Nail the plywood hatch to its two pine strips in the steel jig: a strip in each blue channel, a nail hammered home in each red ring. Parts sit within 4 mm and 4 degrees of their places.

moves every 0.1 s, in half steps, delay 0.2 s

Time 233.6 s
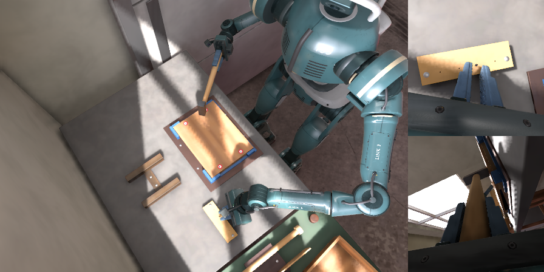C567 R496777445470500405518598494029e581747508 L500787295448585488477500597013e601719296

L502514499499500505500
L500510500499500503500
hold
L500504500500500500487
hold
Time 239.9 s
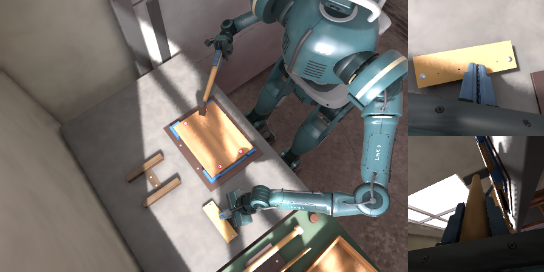C567 R496777445470500405518598494029e581747508 L500790295444582487477500597002e602721296

hold
L497484499
hold
hold
hold
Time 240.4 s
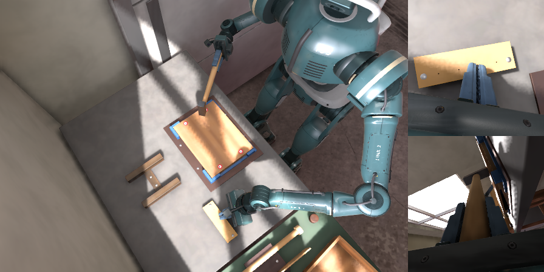C567 R496777445470500405518598494029e581747508 L500789295444582487477500597002e602721296

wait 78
L499496498
L500498500499500503511
L500500500
hold
hold
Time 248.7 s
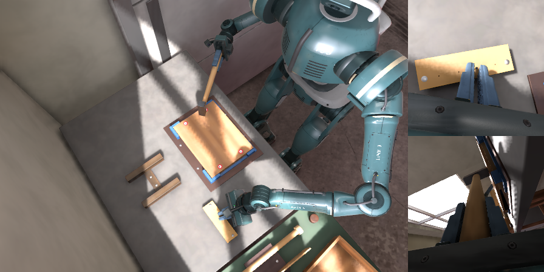C567 R496777445470500405518598494029e581747508 L499788295443581487478500597013e602721296

hold
hold
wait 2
L503504501
L503506501
L503508501499500503500
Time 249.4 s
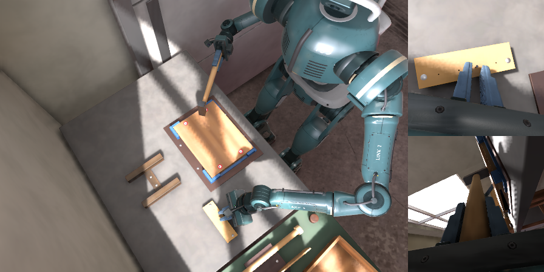C567 R496777445470500405518598494029e581747508 L500789295443581487477500597013e603721296

L503508501
hold
hold
L503504501502500499487
hold
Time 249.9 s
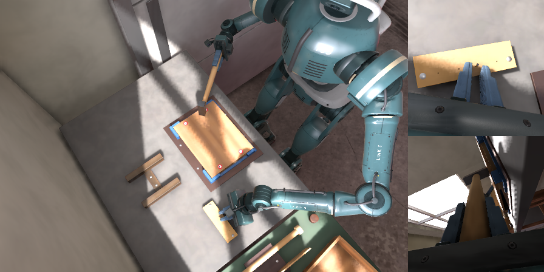C567 R496777445470500405518598494029e581747508 L500790295441580486478500597013e603722296

hold
L501506502499500498500
hold
hold
L500500500
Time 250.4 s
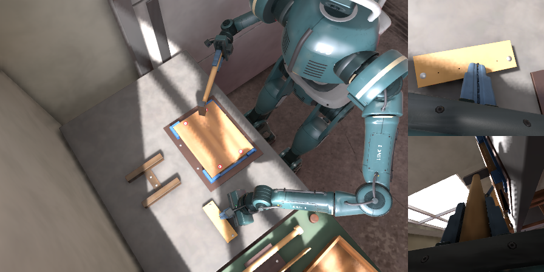C567 R496777445470500405518598494029e581747508 L500790295441580486478500597000e604722296

L498496501
L497492499
L496488500
hold
hold
L496486500
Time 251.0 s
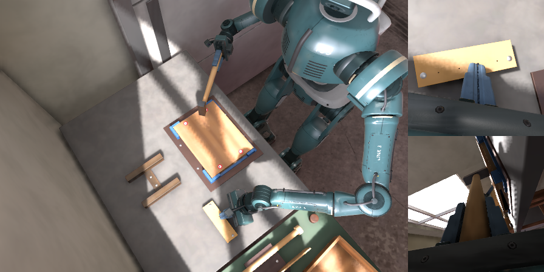C567 R496777445470500405518598494029e581747508 L500789295443581487478500597000e603721296

hold
hold
hold
hold
hold
hold
L496486500
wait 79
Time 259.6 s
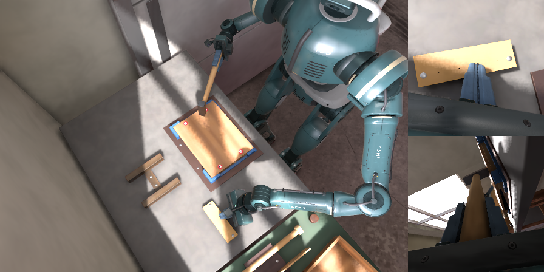C567 R496777445470500405518598494029e581747508 L500789295443581487478500597000e603721296

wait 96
L497490499
L497492499
L498496501
L500500500499500503520
hold
hold
hold
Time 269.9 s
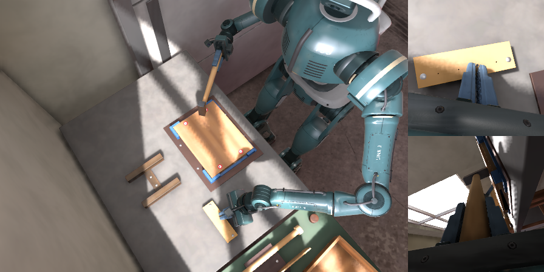C567 R496777445470500405518598494029e581747508 L500789295442580486478500597013e603721296

L503498501500500500514
L514476504
L524452505497502499525
L524446505479508500500
L518452503461514500521
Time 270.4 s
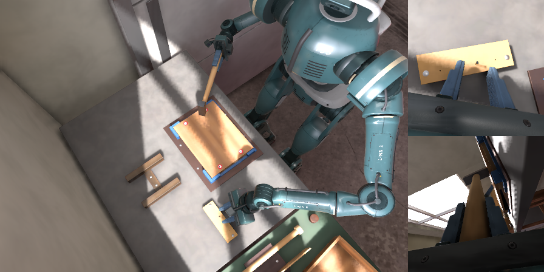C567 R496777445470500405518598494029e581747508 L503784296442580486478501598043e607719295

L507466500446518499500
L498480497440520500513
L495488499437520499500
L495488499437522499512
L493486500437522499500
